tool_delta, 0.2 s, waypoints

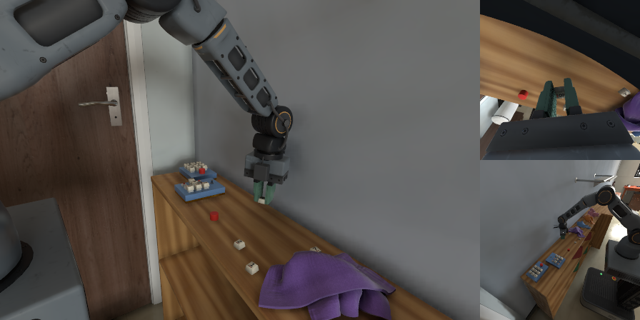R 65 251 551, -5 100 2, 91 5 -42, 17. Base. Camera 318, 1 28 96, 100 -2 0

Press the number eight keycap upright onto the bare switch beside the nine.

R520441492506499471483
